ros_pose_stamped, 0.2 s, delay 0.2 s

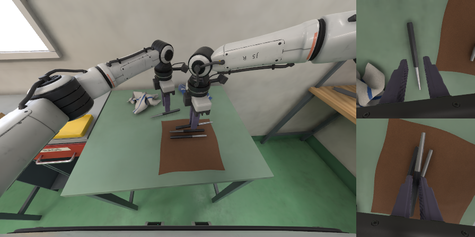R 468 -64 923, 0 0 -100, -98 -20 0, 14. L 597 60 909, 5 3 -100, -93 -35 -6, 31. Base. Head 0 48. Camera 149 0 1315, 67 0 -74, 0 -100 0
right_pose: {position: {x: 0.4682, y: -0.0641, z: 0.9231}, orientation: {x: 0.776, y: -0.631, z: 0.001, w: 0.001}}
right_gripper: {position: 0.0136}
left_pose: {position: {x: 0.5967, y: 0.0597, z: 0.9087}, orientation: {x: -0.823, y: 0.567, z: -0.013, w: 0.025}}
left_gripper: {position: 0.0306}
base: {forward: 0.0000, left: 0.0000, turn_left: 0.000}
head: {pan: -0.001, tilt: 0.839}

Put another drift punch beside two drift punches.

right_pose: {position: {x: 0.4634, y: -0.0411, z: 0.9060}, orientation: {x: 0.727, y: -0.687, z: -0.002, w: -0.001}}
right_gripper: {position: 0.0000}
left_pose: {position: {x: 0.5965, y: 0.0597, z: 0.9087}, orientation: {x: -0.823, y: 0.567, z: -0.013, w: 0.024}}
base: {forward: -0.0001, left: 0.0000, turn_left: 0.000}
